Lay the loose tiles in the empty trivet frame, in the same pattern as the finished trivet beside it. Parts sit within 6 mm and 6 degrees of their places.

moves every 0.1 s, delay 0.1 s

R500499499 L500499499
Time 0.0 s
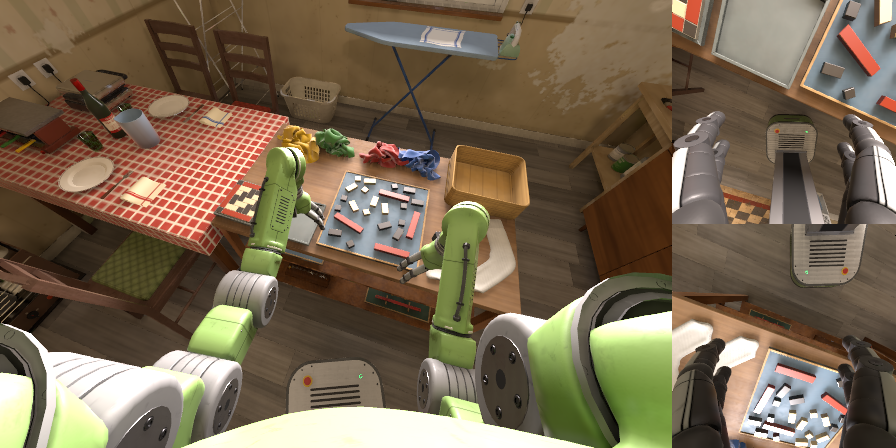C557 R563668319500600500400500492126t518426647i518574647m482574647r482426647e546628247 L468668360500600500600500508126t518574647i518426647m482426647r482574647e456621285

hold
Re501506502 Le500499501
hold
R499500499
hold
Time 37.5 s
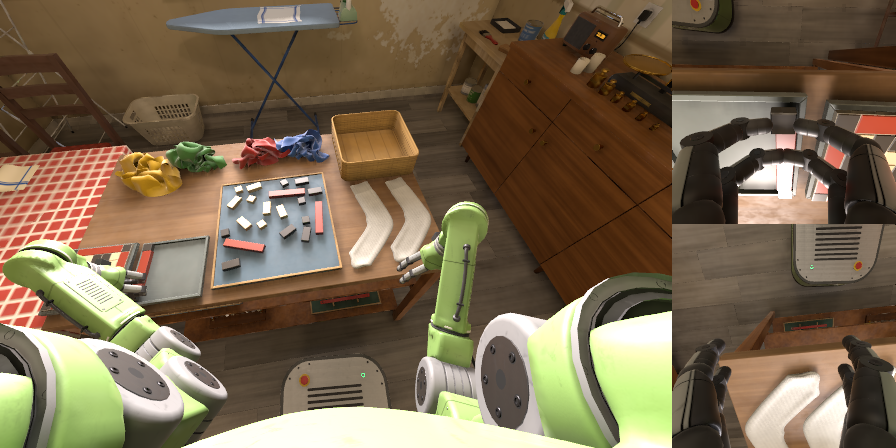C557 R563669319500600500400500492126t518426647i518574647m482574647r482426647e547631248 L354677309498599514401500485019t518516632i518481631m482494631r482505631e418634260

L499504498
L497502497t500494496i500509496m500509495r500491495
Lt500498499i500503499m500503499r500497499
L500500499t500501500i500499500m500499500r500501500
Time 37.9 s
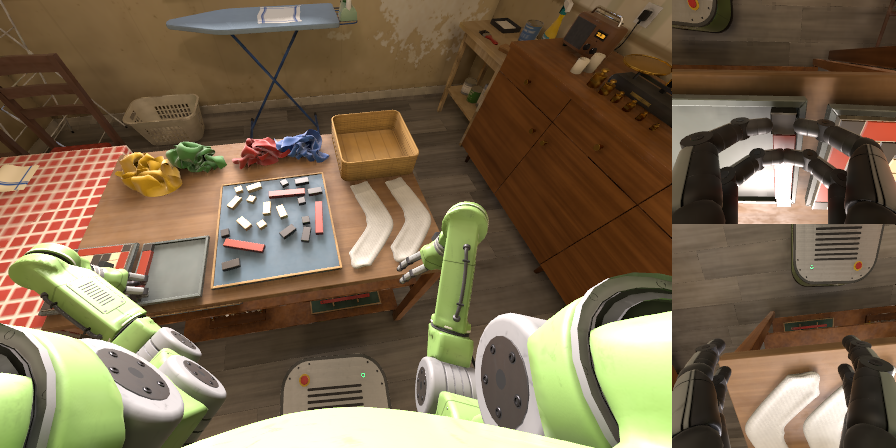C557 R563669319500600500400500492126t518426647i518574647m482574647r482426647e547631248 L353679308498599514401500485020t518517631i518481631m482494631r482505631e418634259

Lt500502500
Lt500503500i500497500m500498499r500502499
Lt500503500i500497500m500498499r500502499
Lt500505500i500493500m500488500r500511500
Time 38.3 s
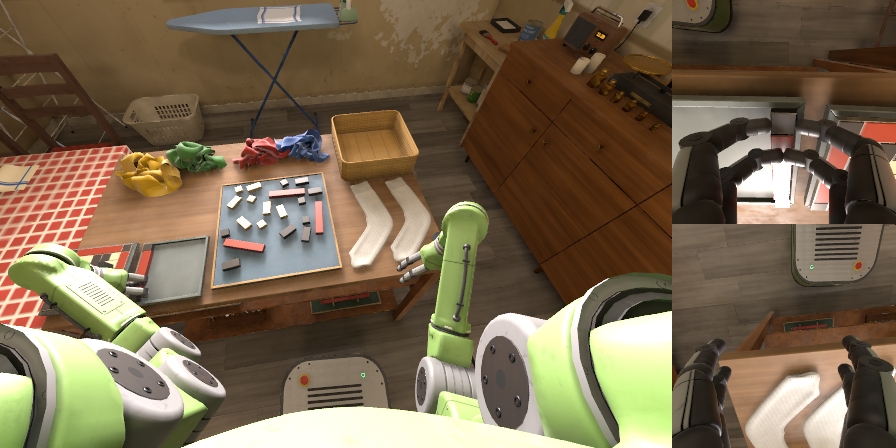C557 R563669319500600500400500492126t518426647i518574647m482574647r482426647e547631248 L353679308498599514401500485022t518518631i518480631m482493631r482507631e418634259

Lt500506499i500492500m500485500r500515500
Lt500503499i500495500
Li500499500
Lt500499500i500502500
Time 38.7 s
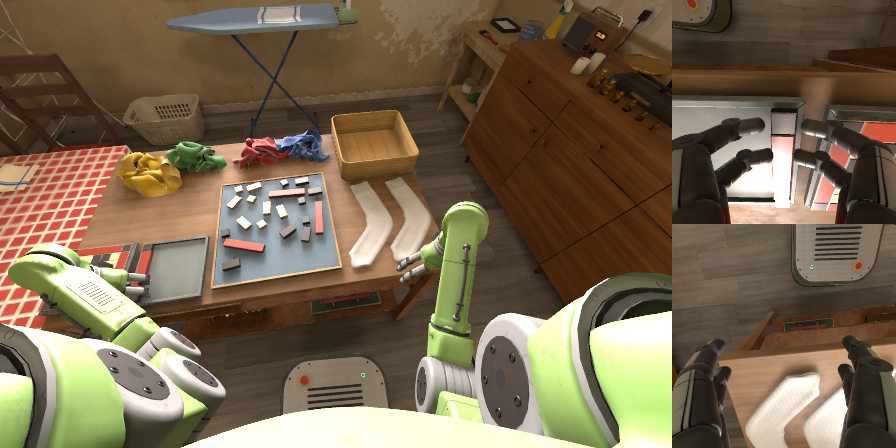C557 R563669319500600500400500492126t518426647i518574647m482574647r482426647e547631248 L353679308498599514401500485036t518524631i518472631m482480631r482520631e418634259

L501498499t500501500m500498500r500502500
L501494499m500498500r500503500
L501489500500499500500i500501500m500498500
L506488502500495500500
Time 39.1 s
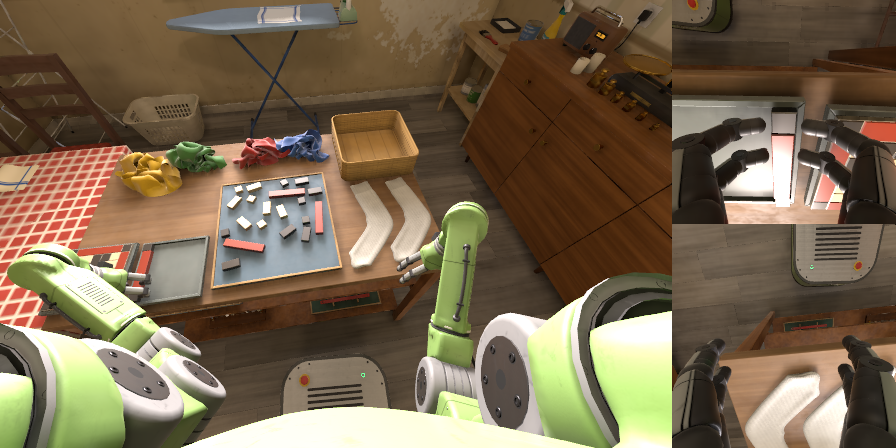C557 R563669319500600500400500492126t518426647i518574647m482574647r482426647e547631248 L353678308498599514401500485034t518524631i518474631m482476631r482524631e418634259

L514490506499491500500
L523494512498486500500
L530497516498483499500
L536499519498482499500
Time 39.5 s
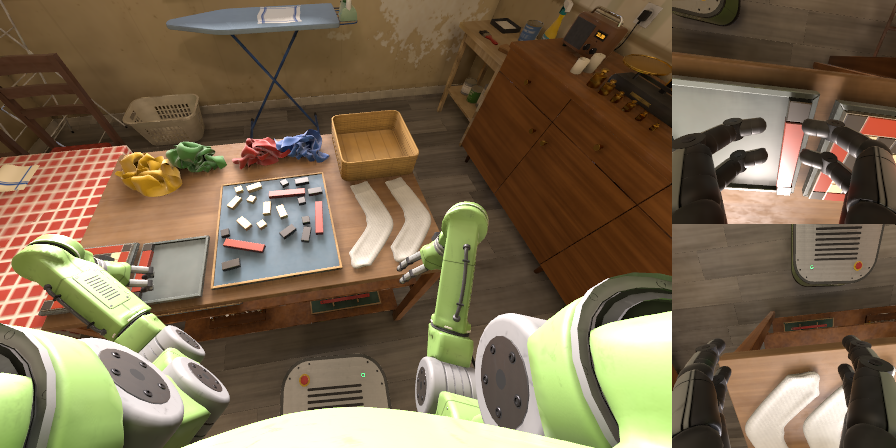C557 R563669319500600500400500492126t518426647i518574647m482574647r482426647e547631248 L358675311496599512404499472034t518525630i518475631m482475631r482525631e421634260

L540499521498482499500
L542499522499481499500
L541499522499481498500
L541500521499482498500
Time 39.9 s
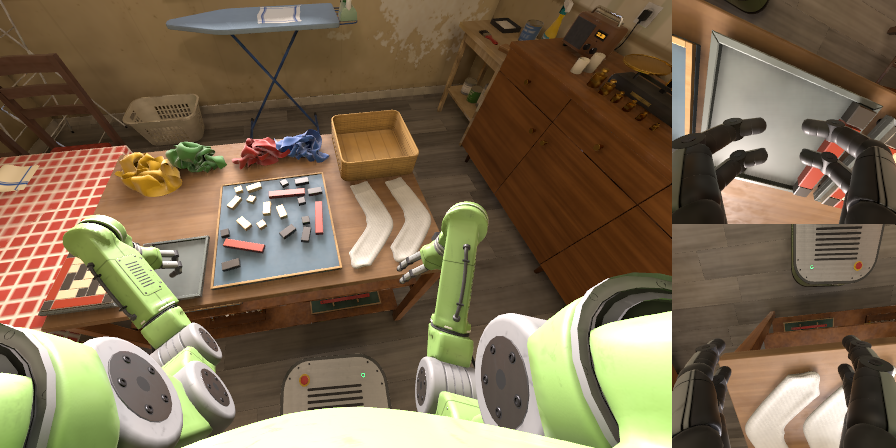C557 R563669319500600500400500492126t518426647i518574647m482574647r482426647e547631248 L375674320494599508415499447034t518525630i518475631m482475631r482525631e428636262

L541500521499482498500
L541500522499481498500
L540499522499481498500
L541499522499482497500
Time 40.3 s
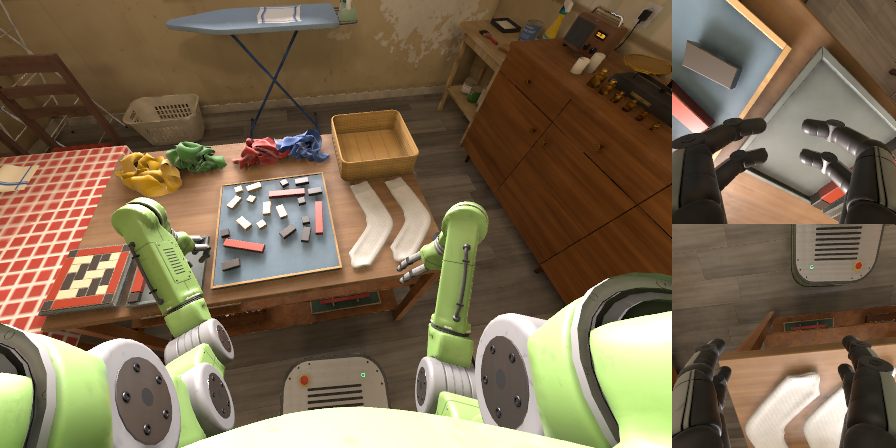C557 R563669319500600500400500492126t518426647i518574647m482574647r482426647e547631248 L392675330494600504433499426034t518525630i518475631m482475631r482525631e433637265

L541499521499482497500
L541500521499481498500
L539501521499481498500
L534504518500483497500
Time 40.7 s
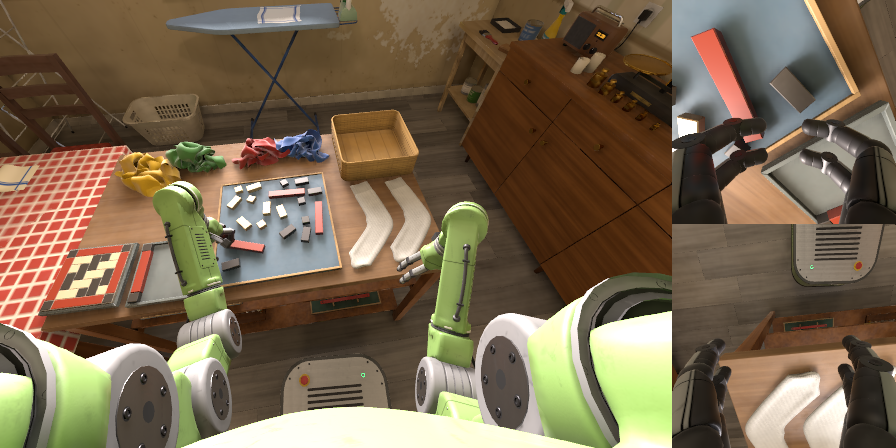C557 R563669319500600500400500492126t518426647i518574647m482574647r482426647e547631248 L409675339496600501457499410034t518525630i518475631m482475631r482525631e437637270

L528507514500484497500
L519507510501487498500
L511505506501491499500
L505502502
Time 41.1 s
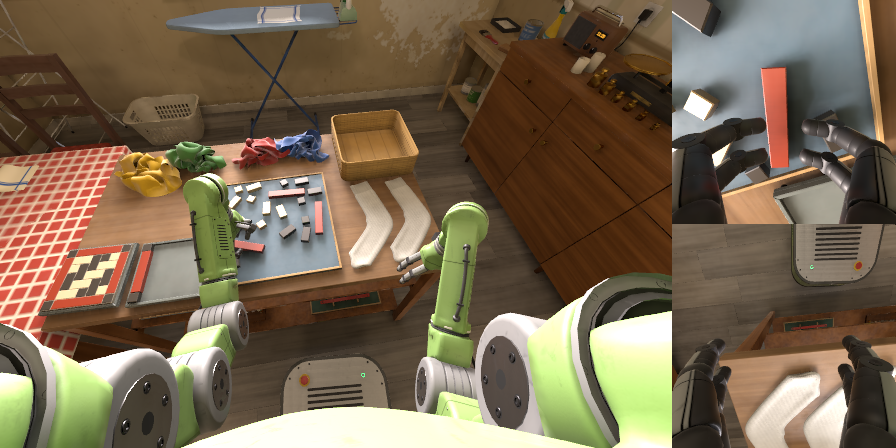C557 R563669319500600500400500492126t518426647i518574647m482574647r482426647e547631248 L422677346499600500479499402034t518525630i518475631m482475631r482525631e440637274

L502500499500499499500
hold
hold
hold
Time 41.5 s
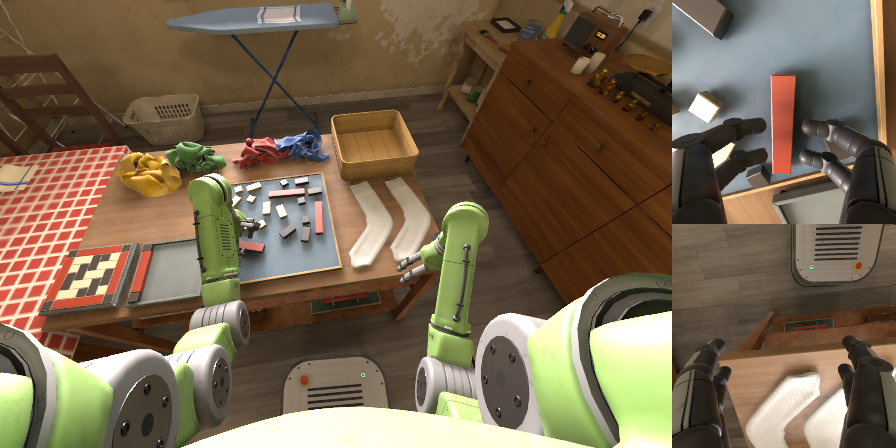C557 R563669319500600500400500492126t518426647i518574647m482574647r482426647e547631248 L423678347500600500483500402034t518525630i518475631m482475631r482525631e440637275

hold
hold
L499500499
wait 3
L500504500501499500500
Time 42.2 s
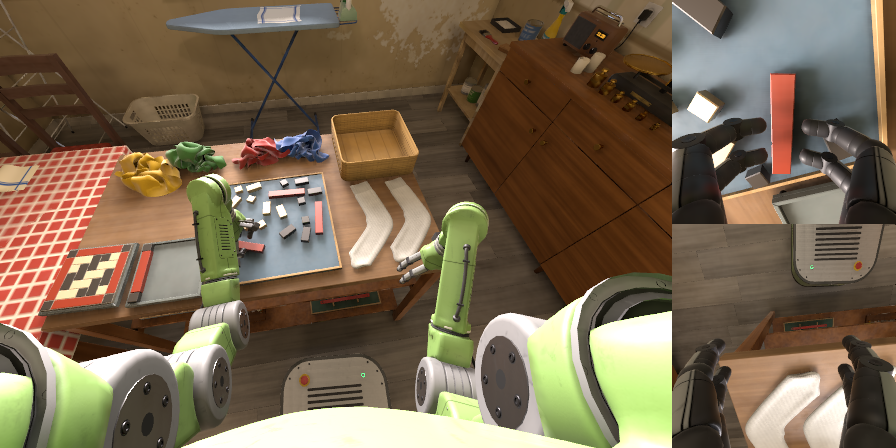C557 R563669319500600500400500492126t518426647i518574647m482574647r482426647e547631248 L423678347500600500483500402034t518525630i518475631m482475631r482525631e440637275

L500508501t500498500i500502500m500502500r500498500
L500509501t500497499i500504498m500504498r500496498
L500508500t500498500i500502500m500502500r500497500
L501505499t500496500i500505500m500505500r500495500
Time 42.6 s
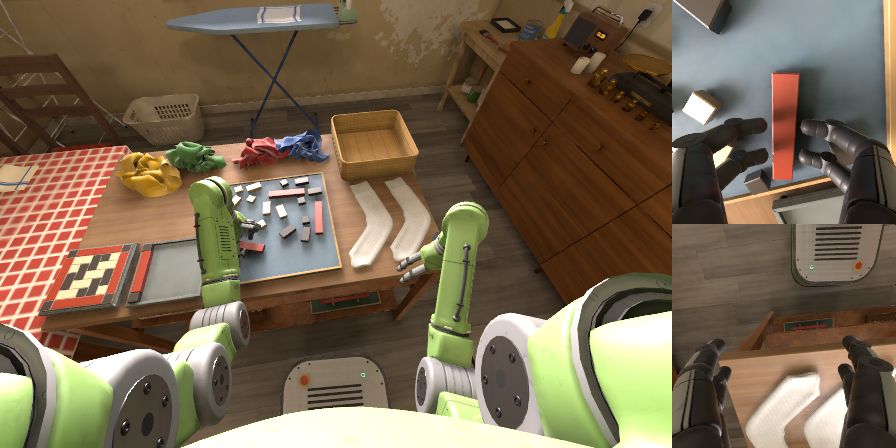C557 R563669319500600500400500492126t518426647i518574647m482574647r482426647e547631248 L423681347500600500483500401031t518523630i518476631m482477630r482524631e440637274

L500502498r500496501
Li500505500m500505500r500495500
Lt500498500i500505500m500505500r500495500
Lt500497500i500501500m500499500r500500499
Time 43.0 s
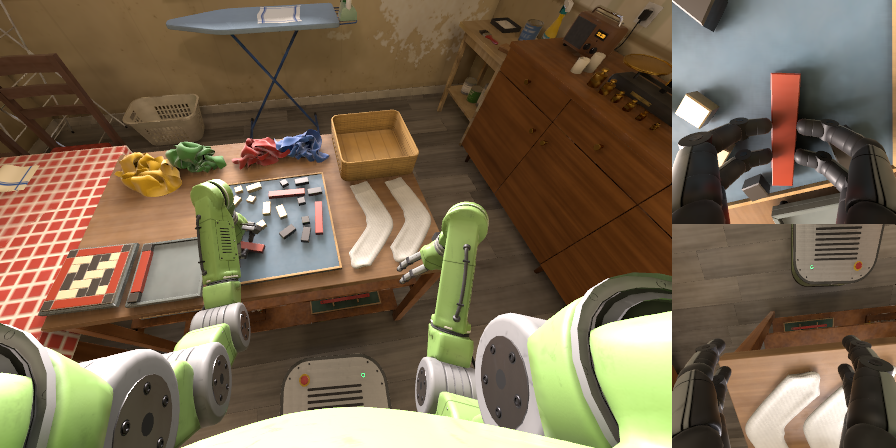C557 R563669319500600500400500492126t518426647i518574647m482574647r482426647e547631248 L423683347500600500483500401023t518520630i518481631m482481631r482519631e440638274

Lt500501500i500502499m500502499r500498499
L500499499t500499499i500505497m500506497r500494497
L500493499t500499498i500506497r500493497
L499485499
L493479500500498500500t500498499i500505498
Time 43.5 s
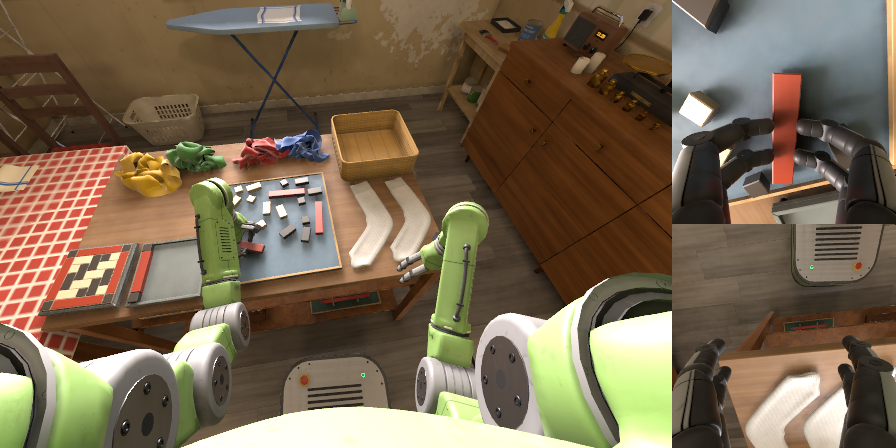C557 R563669319500600500400500492126t518426647i518574647m482574647r482426647e547631248 L423681347500600500483500401021t518519630i518483630m482482630r482518631e440638274

L485478500500496500500t500497499i500506498m500506497r500492497
L473484499500494500500i500507497m500507497r500491496
L463492499500493500500t500496498m500508496
L456497499500493500500i500508496m500509496r500490495
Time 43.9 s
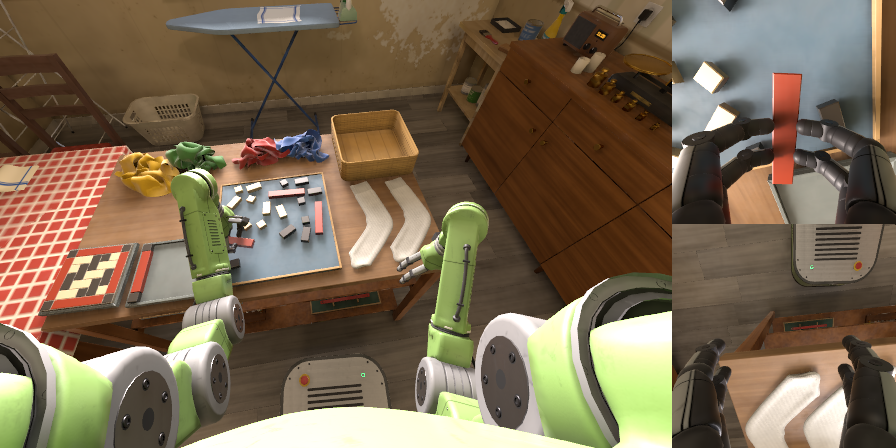C557 R563669319500600500400500492126t518426647i518574647m482574647r482426647e547631248 L414674347500600501490501400020t518519630i518483630m482482630r482518631e437635276

L452499498500493500500
L450499498500492501500
L450499498500492501500
L450498498500493501500
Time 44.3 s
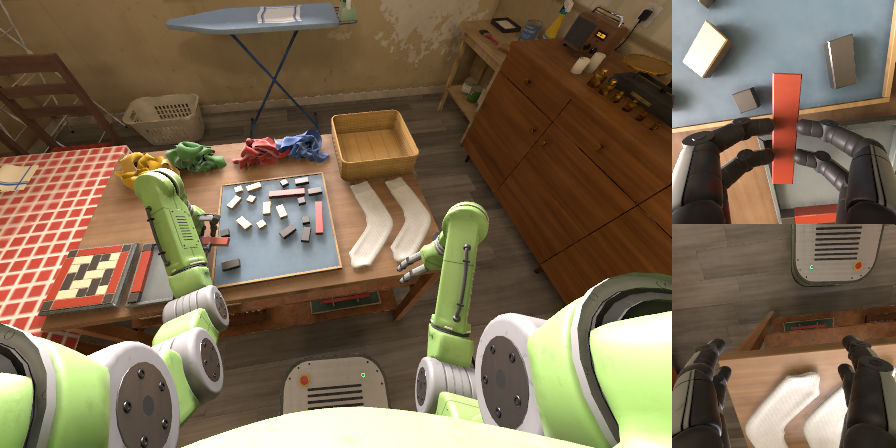C557 R563669319500600500400500492126t518426647i518574647m482574647r482426647e547631248 L394674347500600500501500400020t518519630i518483630m482482630r482518631e429632280

L451498498500493501500
L458499499501493501500
L466500499501493501500
L478500499501495501500
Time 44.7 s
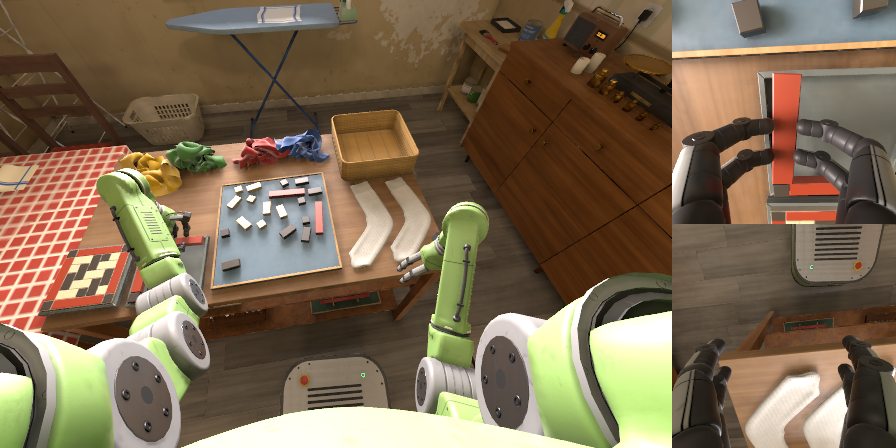C557 R563669319500600500400500492126t518426647i518574647m482574647r482426647e547631248 L374674346500600500512500401020t518519630i518483630m482482630r482518631e419627284

L487499499501497501500
L494499499500498500500
L499499499500499500500
hold
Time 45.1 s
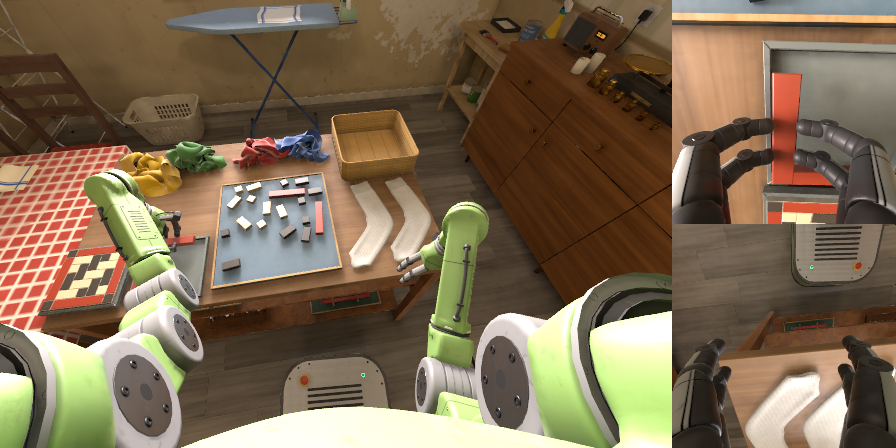C557 R563669319500600500400500492126t518426647i518574647m482574647r482426647e547631248 L368674346500600500516500401020t518519630i518483630m482482630r482518631e414624285

hold
hold
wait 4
L502498499
hold
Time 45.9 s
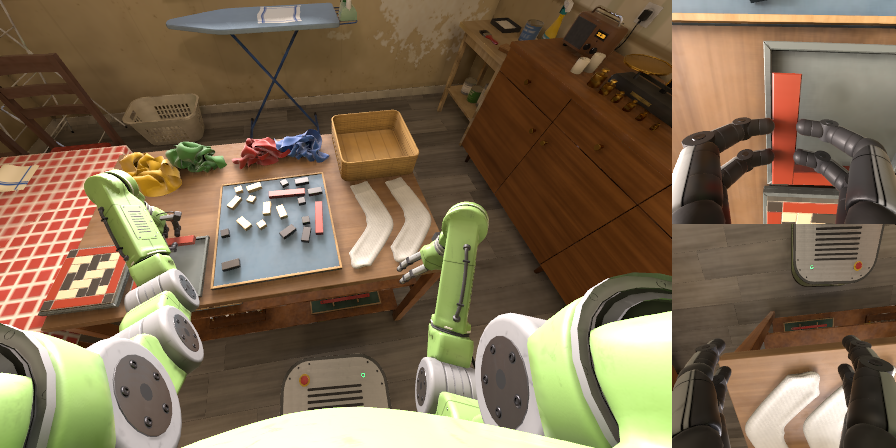C557 R563669319500600500400500492126t518426647i518574647m482574647r482426647e547631248 L369674346500600500516500401020t518519630i518483630m482482630r482518631e415624285

hold
hold
L500500500499500500500
L500502500498500500500
L501506500
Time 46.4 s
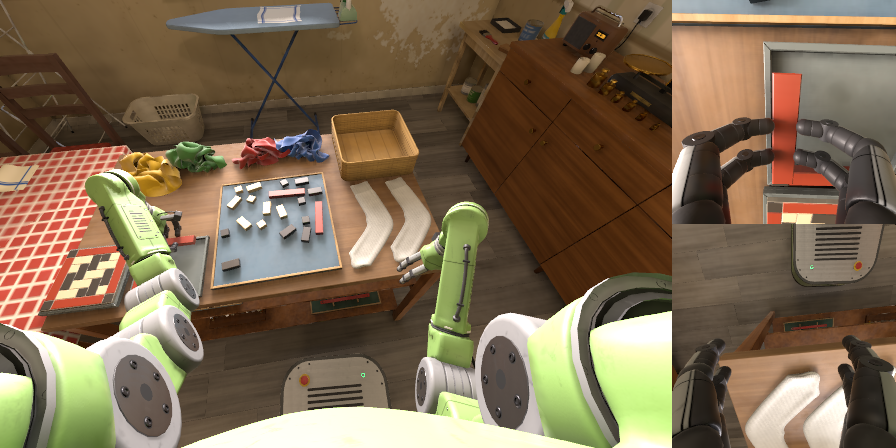C557 R563669319500600500400500492126t518426647i518574647m482574647r482426647e547631248 L369675346500600499516499401020t518519630i518483630m482482630r482518631e414624286

L501508499
L501509498
L500507499
L498504500
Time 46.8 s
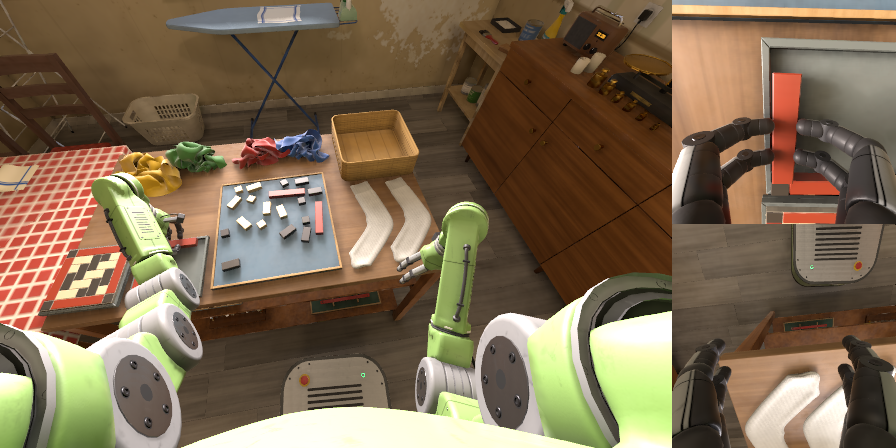C557 R563669319500600500400500492126t518426647i518574647m482574647r482426647e547631248 L369679346500600498516498401020t518519630i518483630m482482630r482518631e415624286

L495501501t500497499i500507497m500507497r500492496
L496500501t500499500i500502499m500502499r500497499
Lt500501500i500499500m500499500r500501500
L501499499t500502500i500498500m500498500
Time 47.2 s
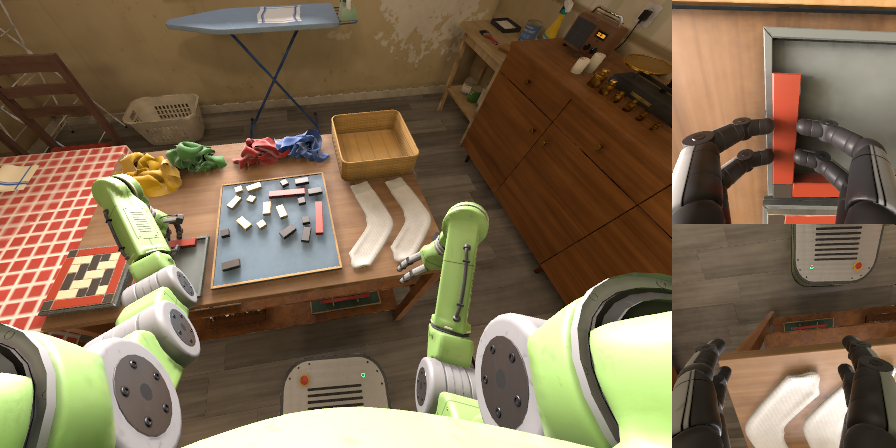C557 R563669319500600500400500492126t518426647i518574647m482574647r482426647e547631248 L367680347500600498516498401020t518519630i518483630m482482630r482519631e413623286

Lt500503500i500497500m500497500r500502500
Lt500504500i500495500m500495500r500504500
Lt500502500
hold
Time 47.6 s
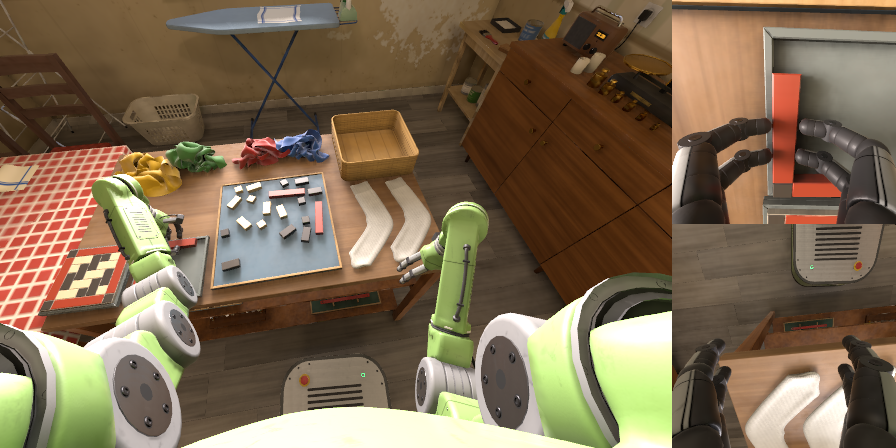C557 R563669319500600500400500492126t518426647i518574647m482574647r482426647e547631248 L367680347500600498516498401028t518523630i518479630m482479630r482521631e413623286

hold
L501494499t500501500i500498500m500498500r500502499
L502488500500499500500t500502500i500498500
L508486502500498501500r500502500
L517488504500497503500m500499500
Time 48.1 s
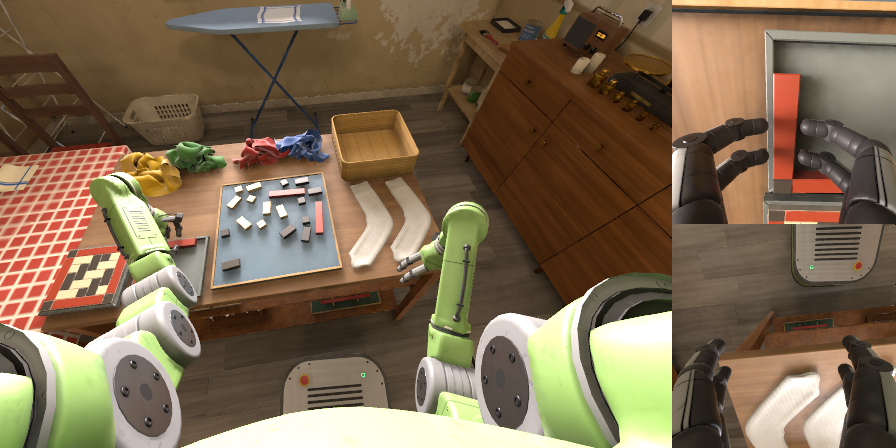C557 R563669319500600500400500492126t518426647i518574647m482574647r482426647e547631248 L367678347500600499517499401032t518524630i518476630m482476630r482524630e414623287

L528492508499496504500
L539497511499495504500
L546499513499494504500
L549501514499494504500
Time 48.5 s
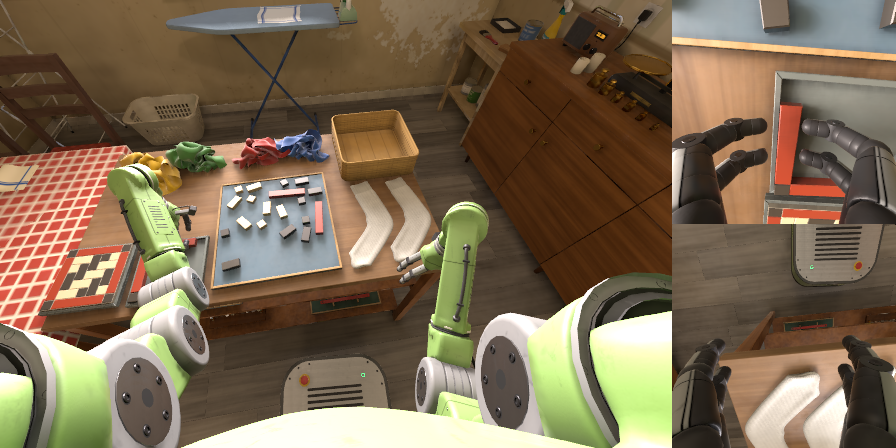C557 R563669319500600500400500492126t518426647i518574647m482574647r482426647e547631248 L378675351495600498523499403033t518525630i518475630m482475630r482525631e420626287

L544503513500495504500
L536505510500495504500
L524506507499496503500
L515505504500498502500
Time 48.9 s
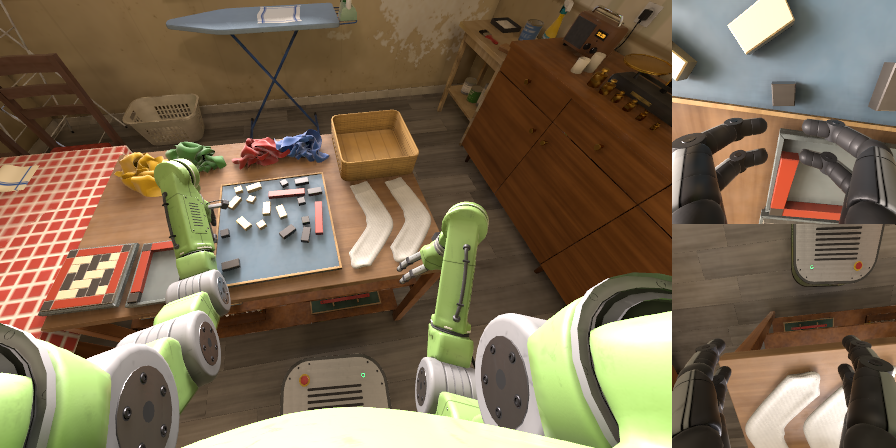C557 R563669319500600500400500492126t518426647i518574647m482574647r482426647e547631248 L396676356489599496531500405033t518525630i518475630m482475630r482525631e430629288

L507502501500499501500
hold
hold
L500499499
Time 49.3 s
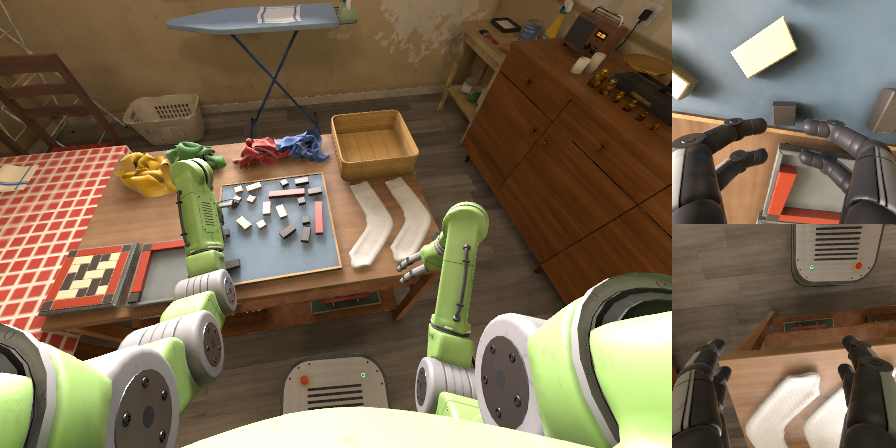C557 R563669319500600500400500492126t518426647i518574647m482574647r482426647e547631248 L400678357487599495533500406033t518525630i518475630m482475630r482525631e432629288

hold
hold
L500504500
L501509500t500498500i500502500m500502500r500498500
L501510500t500497500i500503499m500503499r500496499
